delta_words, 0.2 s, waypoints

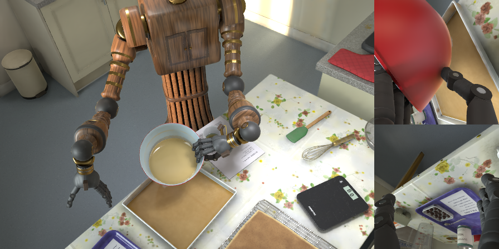R -492 1178 687, -12 93 -34, 97 18 16, 126, tips 0 -75 145, 23 74 147, 0 74 147, -23 74 147. L -65 1164 859, -83 56 -2, 56 83 4, 11, tips 0 14 144, 23 -31 146, 0 -14 145, -23 -7 146. Camera 1301, -8 75 66, 99 10 0

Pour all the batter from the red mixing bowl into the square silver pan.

R up 1 away 1 tipaway 0 L up 3 away 1 tipleft 2 close 11t500475487i500503500m500503499r500516492
